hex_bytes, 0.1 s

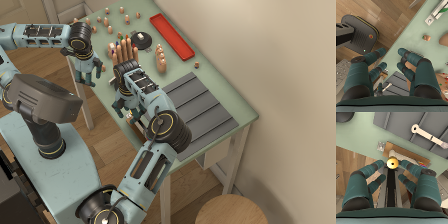R -139 1362 846, -4 100 -8, 84 -1 -54, 34, tips 19 -24 131, 19 26 131, -19 22 131, -19 -22 131. L -279 1327 974, 0 100 0, 35 0 94, 23, tips 19 20 131, 19 -20 131, -19 -20 131, -19 19 131. Base. Camera 2227, 0 85 53, 100 1 0

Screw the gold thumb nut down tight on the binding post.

7FB8347F27B97FF54FBA9800800800800800800800800800800800800800800800800800800CA8800800800800800800800800800800800800800800800
